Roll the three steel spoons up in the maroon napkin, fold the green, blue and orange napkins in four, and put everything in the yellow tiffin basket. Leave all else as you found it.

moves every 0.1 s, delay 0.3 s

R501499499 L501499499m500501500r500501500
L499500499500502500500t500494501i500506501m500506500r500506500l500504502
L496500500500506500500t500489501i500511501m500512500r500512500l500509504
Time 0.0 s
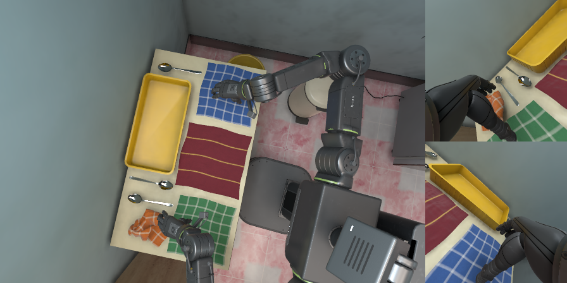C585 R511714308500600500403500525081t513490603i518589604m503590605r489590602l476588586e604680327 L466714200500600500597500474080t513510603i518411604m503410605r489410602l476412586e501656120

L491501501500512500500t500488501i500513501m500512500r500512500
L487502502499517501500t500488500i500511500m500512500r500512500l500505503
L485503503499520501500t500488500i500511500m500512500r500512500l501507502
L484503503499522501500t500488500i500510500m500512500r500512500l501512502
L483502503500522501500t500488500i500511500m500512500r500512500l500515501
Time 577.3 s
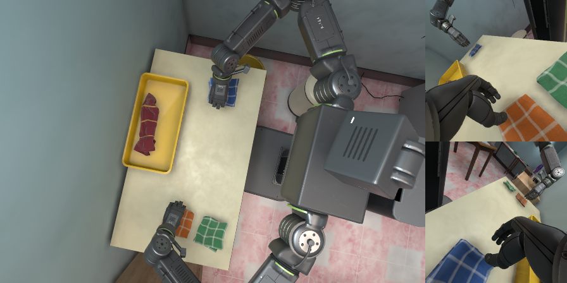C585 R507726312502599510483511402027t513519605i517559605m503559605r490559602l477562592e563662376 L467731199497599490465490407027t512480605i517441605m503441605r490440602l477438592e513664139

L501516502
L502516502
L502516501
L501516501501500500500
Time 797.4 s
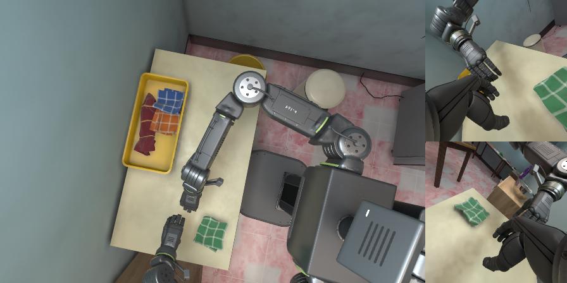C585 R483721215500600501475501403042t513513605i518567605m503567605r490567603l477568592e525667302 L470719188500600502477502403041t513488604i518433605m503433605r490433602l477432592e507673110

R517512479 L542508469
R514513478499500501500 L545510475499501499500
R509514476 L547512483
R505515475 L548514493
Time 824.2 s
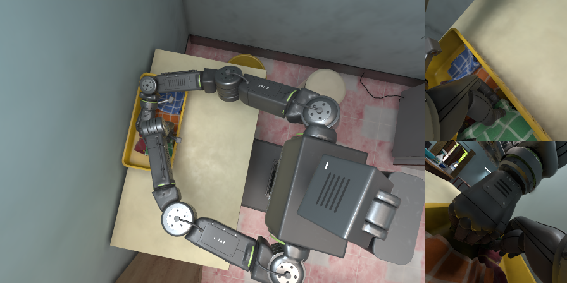C585 R435737276489584448484446417000t515540605i517553605m504543606r490540602l477542591e513696315 L454740273490584448483447417000t513474604i518461604m503463605r489462603l477460592e476674209

L501499499
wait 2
Lt503474489
R502497499t501524488i500486495m500492495r500502500l500502501 Lt502477491i498512494m501504497r500497500l499497501
Rt499505496i500495498m500503498r499509501l499508501 L501498500t501490497i500498499m500493500r499488502l498490501
R502496500t497485500i501504500m500513500r500517500l499514501 Lt500503500i500485501m500481502r499482501l499481501
R502496500t497479500i501507500m500517500r500514500l500515500 L501497500t500508501i500483501m500482501r500485500l501482500
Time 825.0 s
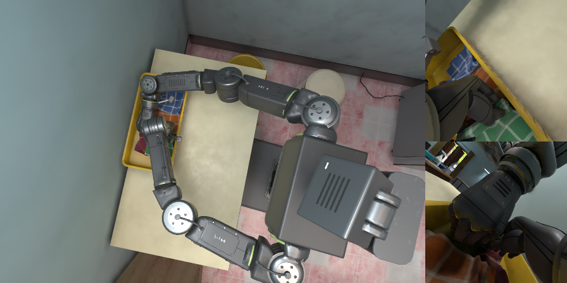C585 R436738277489584447483445418000t515540605i517553605m504543606r490540602l477542591e513696315 L454741273489584447484446418000t513474604i518461604m503463605r489462603l477460592e476674210

R501495500t497477500m500514499r501507499l501510499 L501497500t499511502i499482500m501488499r501492499
R502494500t499488500i500504500m500507499r500505499l501506499 L501496501t500507501i500491500m501493499r501494499l501495499
R502494501t500496500m500502500r500504500 Lt500502500
R502495501 L501496501
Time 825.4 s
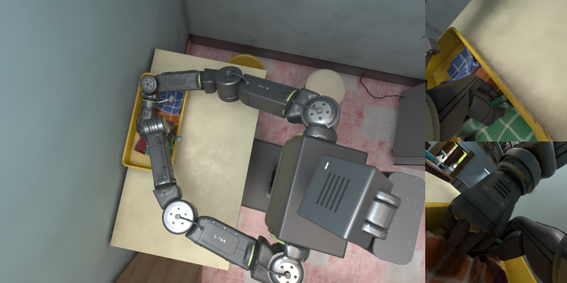C585 R436737277489584447483445418012t513530604i518556605m503554606r489555603l476555593e513696315 L454741274489584447484446418014t513475603i518449605m502447606r489446603l476444593e476674210

R502496501 L501497500499500500500
R502496500m500499500 L501497500
R502496500
L501498500
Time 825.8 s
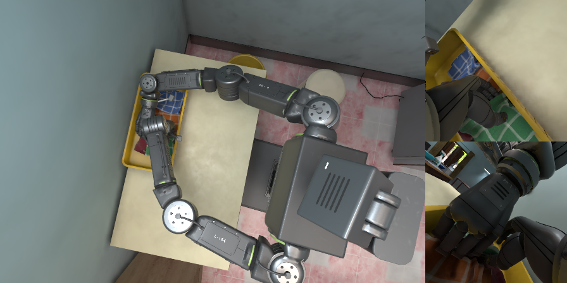C585 R436736278489584447483446418029t512518604i518560605m503560605r490560602l476561592e513695316 L454740274489584447484446418028t513481604i518440605m503440605r490441602l477439592e477674210

hold
hold
hold
hold
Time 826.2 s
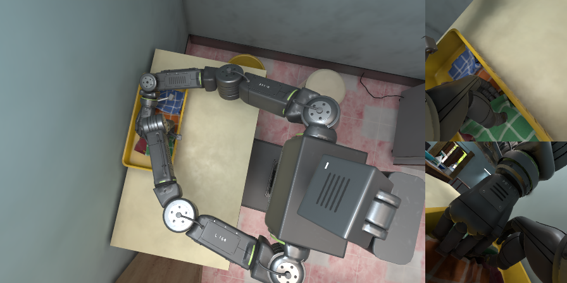C585 R436735278489584447483445418028t512519604i518560605m503560605r490560602l476561592e514695317 L454739274489584446484445418028t513481604i518440605m503440605r490440602l477439592e477673211

R502498501 L502498501501500500500
R502496503501500500500 L502496504502500500500
R503494507503500500500 L503493508504500499500
R504493509504500499500 L503491510505500499500
R504492511506500499500 L503488511507500499500
R503491511507500498500 L503486511508500499500
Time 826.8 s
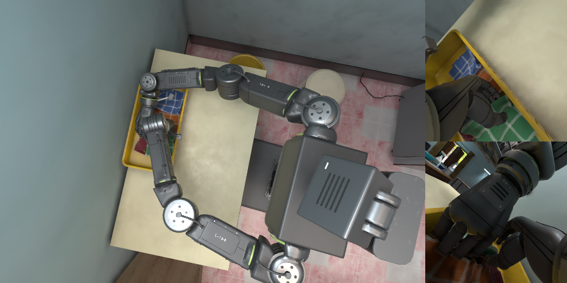C585 R436734279489584447483446418028t512519604i518560605m503560605r490560602l476561592e514695317 L454739275489584447484446418028t513481604i518440605m503440605r490440602l477439592e477673212

R502489509509500498500 L502485509509500498500
R502487508510500498500 L502484507510500498500
R502486506510500498500 L501483505510500498500e495494490
R502485505510500498500 L501482503510500498500
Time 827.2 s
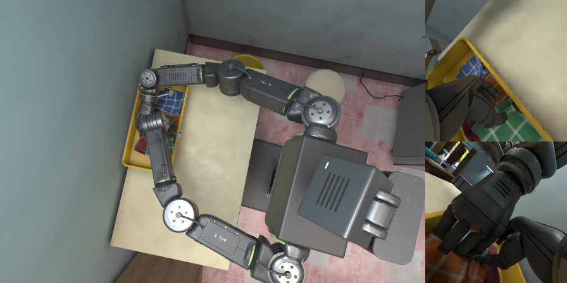C585 R436732282490587451483450415028t512519604i518560605m503560605r490560602l476561592e515693320 L455736279490587452483451414028t513481604i518440605m503440605r490440602l477439592e477672212

R501485503510500498500e498482506 L501482502510500498500
R501484502511500498500e497481505 L500481501510500498500
R501483501511500498500 L500481501510500498500
R501483501510500498500 L500481500510500498500
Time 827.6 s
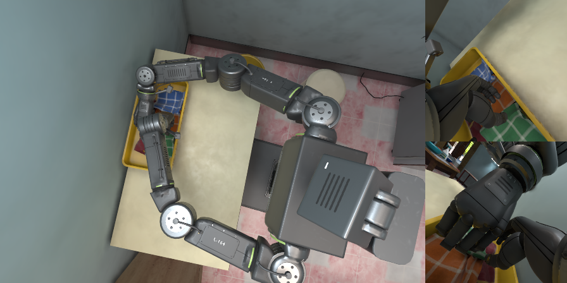C585 R437729285492592461482460410028t512519604i518560605m503560605r490560602l476561592e515689323 L455731282492592462482461410028t513481604i518440605m503440605r490440602l477439592e475671208

R501483500510500498500 L501481500510500498500
R501484500509500498500 L501482499509500498500
R501485499509500498500 L500483499508500498500
R501487499508500499500 L500485499507500498500
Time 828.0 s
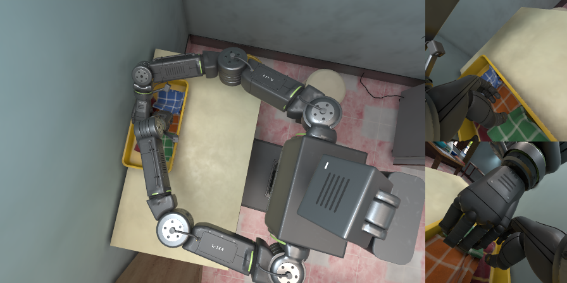C585 R437724287495596472481472406028t512519604i518560605m503560605r490560602l476561592e514684326 L455725283494596473481472406028t513481604i518440605m503440605r490440602l477439592e474669203

R501490499506500499500 L500488499506500498500
R501492499504500499500 L501491499505500499500
hold
R501497499
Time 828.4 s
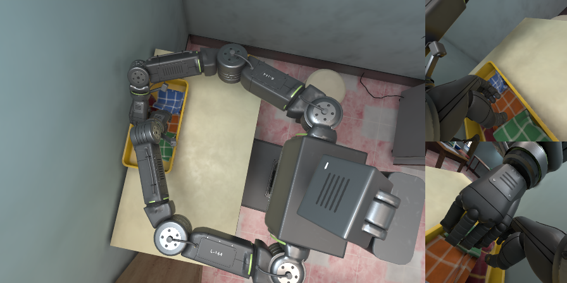C585 R437719287497598482480482404028t512519604i518560605m503560605r490560602l476561592e513679326 L455719284496598482481482404028t513481604i518440605m503440605r490440602l477439592e472669199

R501498499501500500500
hold
hold
hold
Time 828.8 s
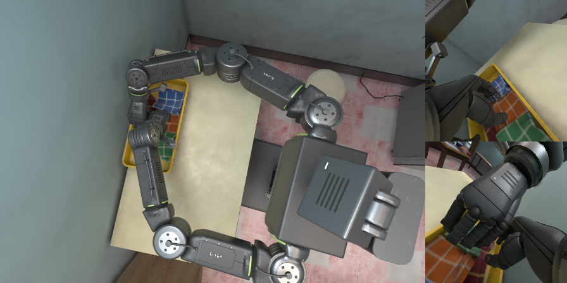C585 R437718287498599486480485403028t512519604i518560605m503560605r490560602l476561592e513677326 L455717284497599486480486403028t513481604i518440605m503440605r490440602l477439592e472669197

R503499502 L503497492501499500500
R504499505501501500500 L505495484502497500500
R506499509502501500500 L507492473503495499500
R507499511503502500500 L509490465504494499500e495496456
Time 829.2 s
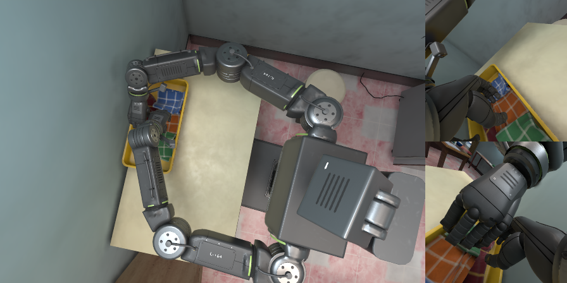C585 R437717287498599486480486403028t512519604i518560605m503560605r490560602l476561592e513677326 L455717284497599486481486403028t513481604i518440605m503440605r490440602l477439592e472669197

R508499513503502499500 L510489460505493499500e496495452
R508499513503502499500e507497508 L511489459505493499500e500494449
R508500514503502499500 L511489458504493499500
R508499514504502499500 L510489458504492499500
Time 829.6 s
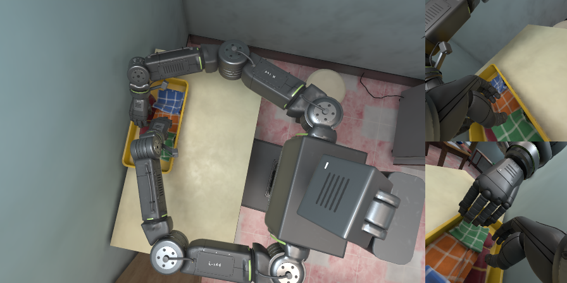C585 R438717290497599488479488403028t512519604i518560605m503560605r490560602l476561592e514677328 L457715276498599490486490402028t513481604i518440605m503440605r490440602l477439592e470668188

R509500515504503499500 L510490458504492499500
R509500515504503499500e507495509 L509491457503492499500
R509500514e507492509 L509491457503492499500
R509500514503502500500e506492509 L508492457502492500500
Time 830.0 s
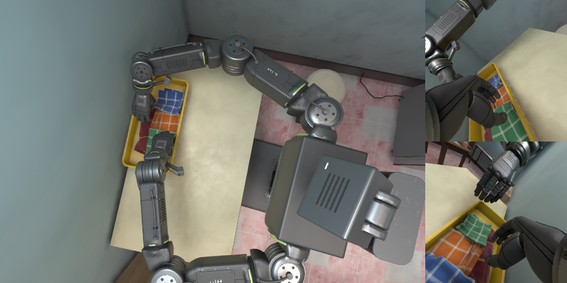C585 R440717295498600492476492403028t512519604i518560605m503560605r490560602l476561592e517676331 L460712263499600495494495400028t513481604i518440605m503440605r490440602l477439592e471666171

R509501514503502499500e507492508 L508493458502491500500
R509501514504503499500e508495508 L508493458501491500500
R509501513504503499500 L508494458501491499500
R509502514504504499500 L507494457500491499500
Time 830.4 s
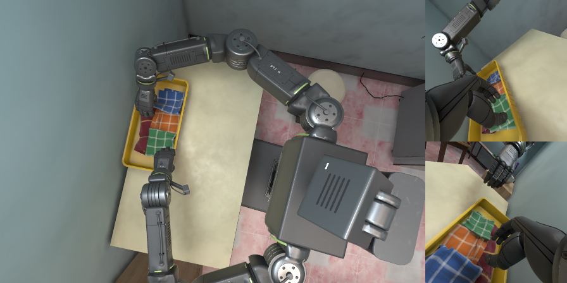C585 R443718300499600496474496404028t512519604i518560605m503560605r490560602l476561592e520674335 L462709249500600499503499400028t513481604i518440605m503440605r490440602l477439592e474666155

R510503513503503499500 L507495457500490499500
R510504513503504499500 L506495457500490500500
R510505512503504499500 L506495458500490500500
R510506512503504499500 L506495458500490500500
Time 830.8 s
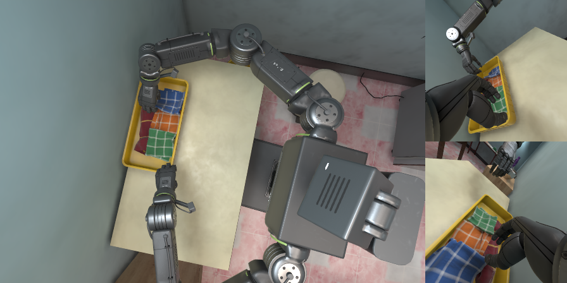C585 R445718304500600500471499404028t512519604i518560605m503560605r490560602l476561592e523672338 L464707237500600500512500401028t513481604i518440605m503440605r490440602l477439592e481665141

R510507511503504499500 L506495458500490500500
R510507511504504499500 L506496458499490500500
R511508511504505499500 L506496458499491500500
R511507511503505498500 L507496458499491499500
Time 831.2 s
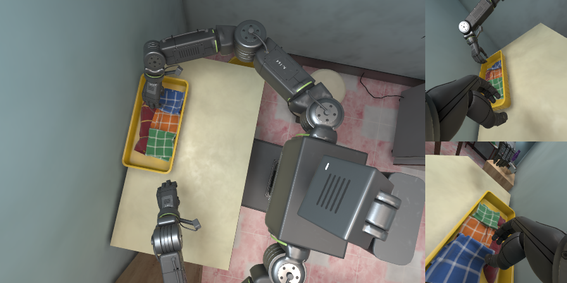C585 R448720309501600503466503406028t512519604i518560605m503560605r490560602l476561592e526673341 L466706222500600501525501403028t513481604i518440605m503440605r490440602l477439592e490665128

R510507510503504498500 L506496462500491499500
R508506508502503499500 L505496466500492500500
R506505507502503499500 L504497474500494500500
R505504505 L503498480499495500500
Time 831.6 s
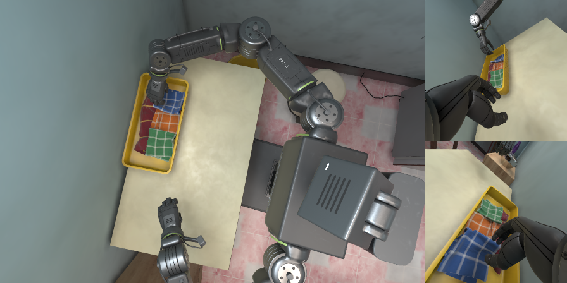C585 R452723313503600507461508408028t512519604i518560605m503560605r490560602l476561592e529673344 L468704208500600500535500406028t513481604i518440605m503440605r490440602l477439592e502664118

R504502503 L502499488
L502499494
L501499498500500500500
hold
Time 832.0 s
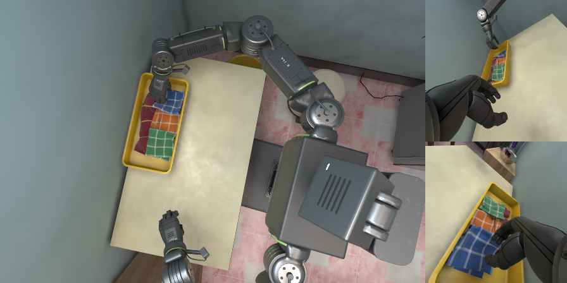C585 R453725315504600509459510410028t512519604i518560605m503560605r490560602l476561592e531673345 L469704199500600500542500409028t513481604i518440605m503440605r490440602l477439592e512664112

hold
hold
hold
hold
R501500501
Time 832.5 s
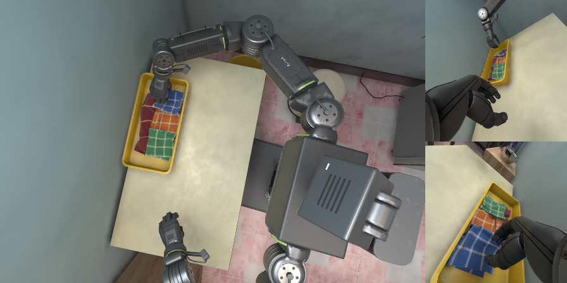C585 R454725315505599509459510410028t512519604i518560605m503560605r490560602l476561592e532673345 L469704198500600500542500409028t513481604i518440605m503440605r490440602l477439592e513664111

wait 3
R501499500
Rt513504500i500509501m500504501r500501500
Rt534522494i502528497m500519503r499510501l499504500
Rt542539481i503545488m500547496r498533498l496516497
Rt529550467i504547478m500559483r497547489l492529491
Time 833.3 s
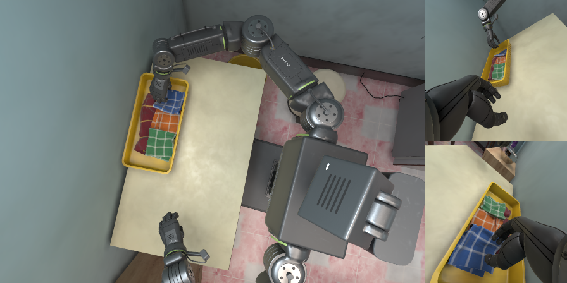C585 R454725316505599509459510410028t513519604i518560605m503560605r490560602l476561592e532673345 L469704198500600500542500409028t513481604i518440605m503440605r490440602l477439592e513664111

Rt501551463i503532480m501545479r497546480l492531485
Rt492532474i502514488m501522484r498528482l495522486
Ri500503497m501504497r499508494l498510492
Rt495501501i497491508m500492507r500499501l499505495
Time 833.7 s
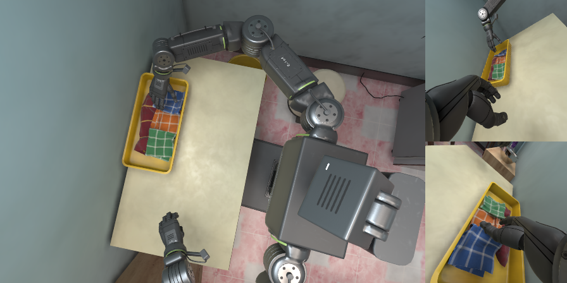C585 R454725316505599509459510410037t560563581i521611591m503615598r487600598l470584587e532673345 L469704198500600500542500409028t513481604i518440605m503440605r490440602l477439592e513664111

Rt496489508i492467521m499459518r501481512l500496503
Rt491477512i493441522m500424501r503439509l505466512
Rt482466507i497435511m501427471r505422479l512438497
Rt474463499i499455501m502455460r505442458l512443474
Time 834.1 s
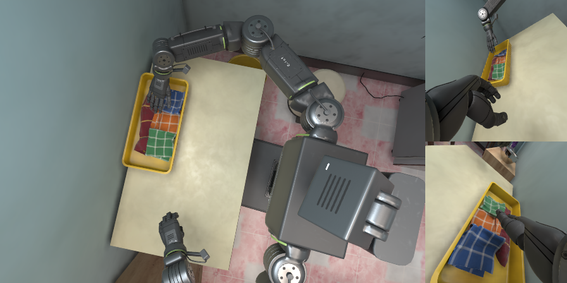C585 R454725316505599509459510410019t549585564i520613589m504620595r486615588l467600575e532673345 L469704198500600500542500409028t513481604i518440605m503440605r490440602l477439592e513664111

Rt479473495i500477496r502478462l503468465
Rt488486496i500497499r501497483l505493477
Rt494496496i500498500m500499495
R501501500t498499498i500499500m500500496r500500498l501500497
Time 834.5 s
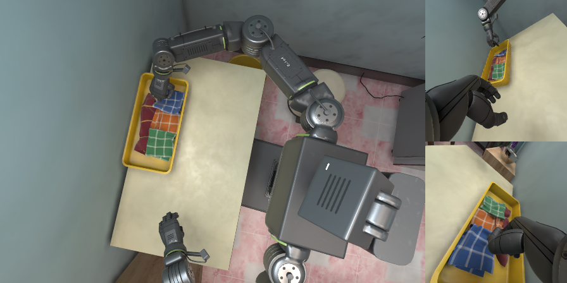C585 R454725316505599509459510410000t527547572i514544606m505538571r491534565l477534566e532673345 L469704198500600500542500409028t513481604i518440605m503440605r490440602l477439592e513664111

R500509500501500500500t499499499
R500518500t499499499i500499500l500500499
R499525500502500499500
R499528499502500499500
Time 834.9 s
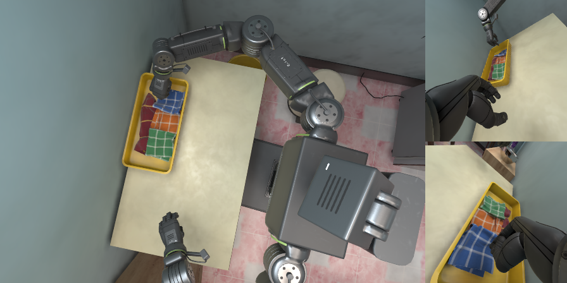C585 R454725316505599509459510410000t519538569i514541605m505536563r491534556l481532551e532673345 L469704198500600500542500409028t513481604i518440605m503440605r490440602l477439592e513664111

R499528499e492510493
R499527500502500500500e494508494
R500519500
hold
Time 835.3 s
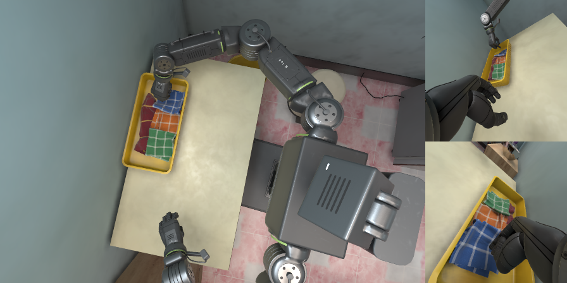C585 R453733316506599511459512410000t518537568i515540604m505537562r491534555l481533550e530676344 L469704198500600500542500409028t513481604i518440605m503440605r490440602l477439592e513664111

R501503500
hold
hold
hold
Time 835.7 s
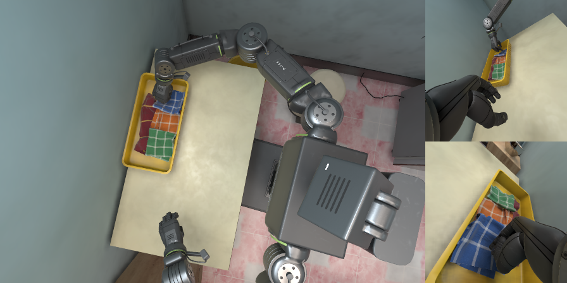C585 R453739316506599512459513410000t518537568i515540604m505537562r491534555l481533550e529678342 L469704198500600500542500409028t513481604i518440605m503440605r490440602l477439592e513664111

R501501500
R501502500
R501505500
R501506500
R501508500
R501508500
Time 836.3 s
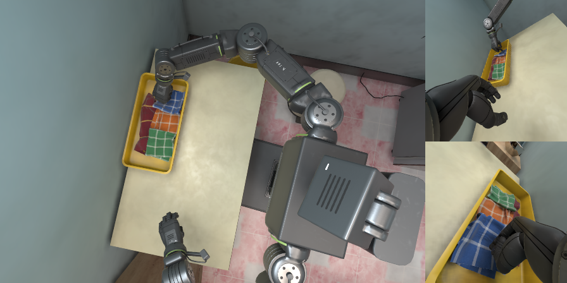C585 R453740316506599512459514410000t518537568i515540604m505537562r491534555l481533550e529678342 L469704198500600500542500409028t513481604i518440605m503440605r490440602l477439592e513664111

R501508500
R501508501
R502507502
R502506504
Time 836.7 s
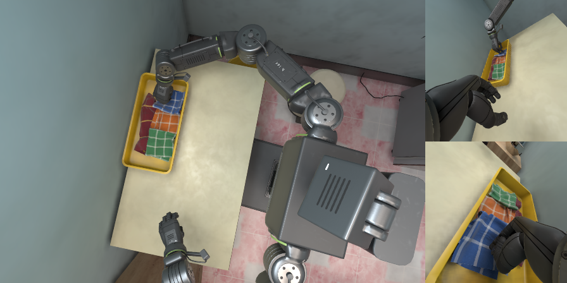C585 R453742316506599512459514410000t518537568i515540604m505537562r491534555l481533550e529680342 L469704198500600500542500409028t513481604i518440605m503440605r490440602l477439592e513664111

R502504505
R502502506
R502501505
R502501505
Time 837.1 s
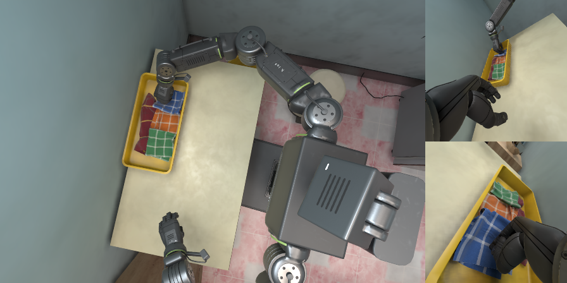C585 R453745316506599512459514410000t518537568i515540604m505537562r491534555l481533550e529681342 L469704198500600500542500409028t513481604i518440605m503440605r490440602l477439592e513664111

Ri500502501
hold
hold
hold
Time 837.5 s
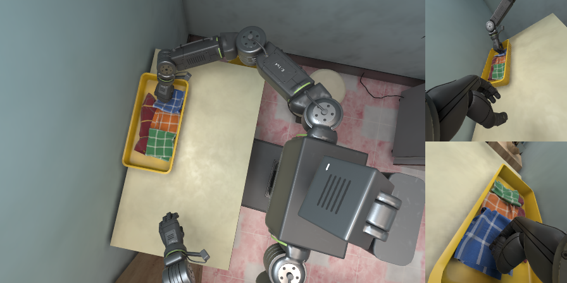C585 R453745318505599512459513410000t518537568i515539604m505537562r491534555l481533550e529681342 L469704198500600500542500409028t513481604i518440605m503440605r490440602l477439592e513664111

R502501502502500499500i499502501
R502501504503500498500
R502501505505500498500
R502501505505500498500i499502501
R502501505505500498500i499503501
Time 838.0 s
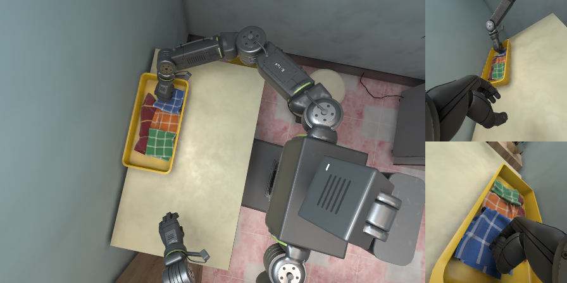C585 R453745318506599513459514410000t518537568i515540604m505537562r491534555l481533550e529681342 L469704198500600500542500409028t513481604i518440605m503440605r490440602l477439592e513664111

R502501506505500497500
R502501506505500497500
R502502506505500498500
hold
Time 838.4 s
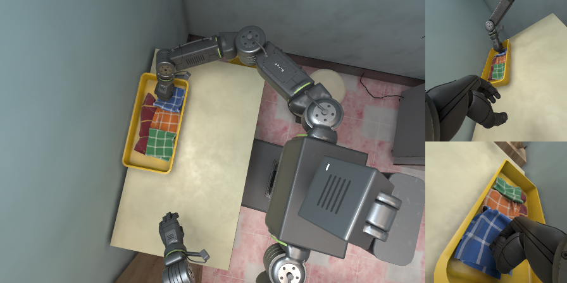C585 R453745320508598518459520411000t518537568i514540604m505537562r491534555l481533550e529680341 L469704198500600500542500409028t513481604i518440605m503440605r490440602l477439592e513664111

R502502503502500499500
hold
hold
hold
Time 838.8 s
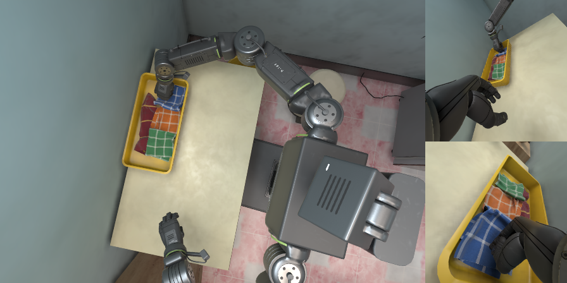C585 R454745322510597523459525412000t518537568i514540605m505537562r491534555l481533550e528679341 L469704198500600500542500409028t513481604i518440605m503440605r490440602l477439592e513664111

R501498500i499503501
R501493499499500501500
R501487498498500501500
R501481497497500502500i500501500
R500478495496500502500i500498500
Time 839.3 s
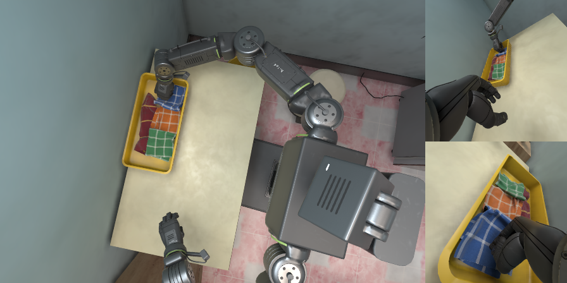C585 R454745322511597523460526412000t518537568i514540605m505537562r491534555l481533550e527679341 L469704198500600500542500409028t513481604i518440605m503440605r490440602l477439592e513664111

R499477494496500502500
R498478493496500502500
R497479492496500502500e500491501
R496479491495500502500
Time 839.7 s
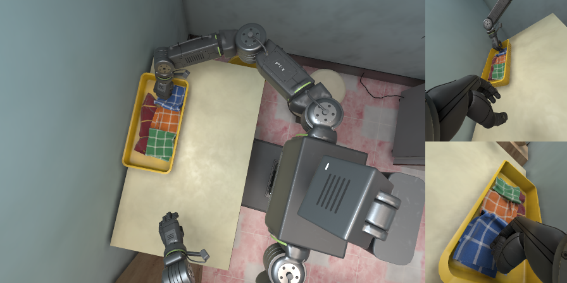C585 R454740321509597521459523411000t518537568i514542605m505537562r491534555l481533550e529678342 L469704198500600500542500409028t513481604i518440605m503440605r490440602l477439592e513664111

R496480491495500502500
R497482491495500502500
R497484492495500502500
R497487494
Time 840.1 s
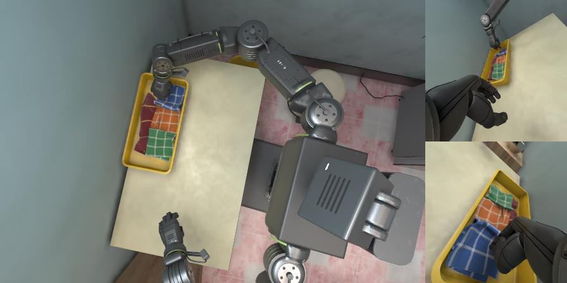C585 R452733318507598516459517411000t518537568i515539604m505537562r491534555l481533550e529675343 L469704198500600500542500409028t513481604i518440605m503440605r490440602l477439592e513664111

R498490496497500501500
R499494497
hold
hold
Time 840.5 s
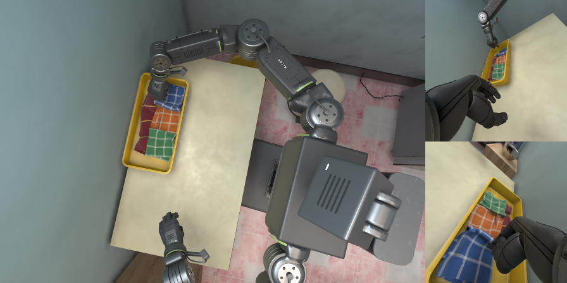C585 R451728315505599511459512410000t518537568i515539604m505537562r491534555l481533550e529674343 L469704198500600500542500409028t513481604i518440605m503440605r490440602l477439592e513664111

hold
R505493500499502501500 Lt500503500i500497500m500497500r500496500l500496500
R509486501499504501500 L501499499t500509500i500492500m500491500r500491500l501493500
R515476501498506502500 L501498499t500514500i500487500m500486500r500486500l501489500
R519470501497508502500 L501497499t500517500i500484500m500484500r500484500l501487499
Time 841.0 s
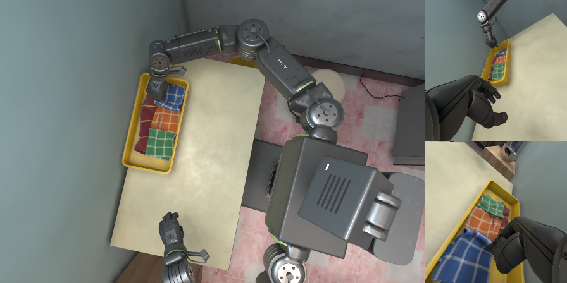C585 R450727314505599509459510410000t518537568i515539604m505537562r491534555l481533550e528674343 L469704198500600500542500409028t513481604i518440605m503440605r490440602l477439592e513664111

R524468501496510502500 L501497498t500517500i500483500m500483500r500485499l500487497
R528469501496511502500 Lt500516499i500486500m500484500r500487499l500489496
R532472502497512501500e537488519 L500498498l499491496
R535476502497512501500e539486518 L500498498i500495499r500495500l499493497
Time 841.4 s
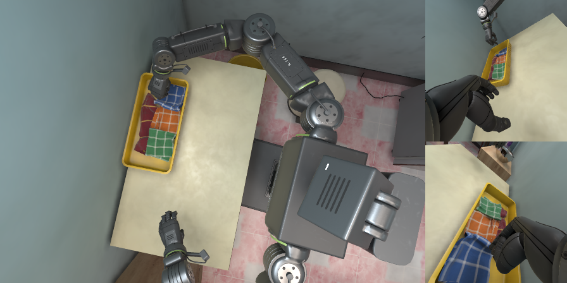C585 R454721315503600507453508412000t518537568i515539604m505537562r491534555l481533550e534672347 L469703198500600500542500409055t513494604i518427605m503426605r490426603l477426592e513664111

R538480502498512501500e541489516 L500497498r500496500
R539483501498513501500e542492514 L501497498t500501500
R540485501498513501500e543495512 L501497498
R541486501498513500500e543494510 L501498498
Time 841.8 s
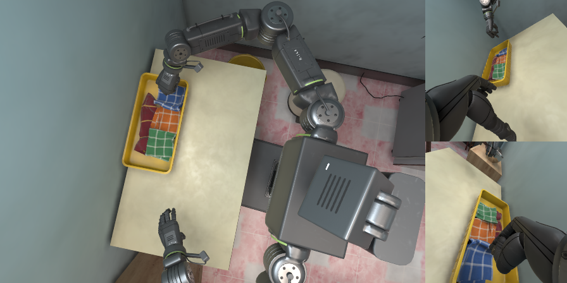C585 R463711315502600504442504419000t518537568i515539604m505537562r491534555l481533550e545668353 L469703197500600500542500409080t513510603i518412605m503411606r490413602l477414587e514664111

R541487501498513500500 L500498498
R540488501499512500500 L500498498
R537489501499511500500 L500498498
R533491501499510500500 L501498498
